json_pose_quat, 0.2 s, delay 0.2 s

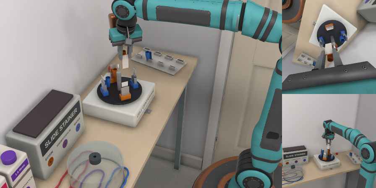R 600 -120 248, 10 -17 -98, 86 51 0, 24. Camera 343 1014 943, 14 -79 -60, -99 -17 0
{"arm": {"position": [0.600, -0.120, 0.248], "rotation": [0.085, 0.494, 0.864, -0.051], "gripper": 0.024}}

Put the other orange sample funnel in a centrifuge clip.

{"arm": {"position": [0.597, -0.078, 0.225], "rotation": [0.091, 0.477, 0.873, -0.050], "gripper": 0.000}}
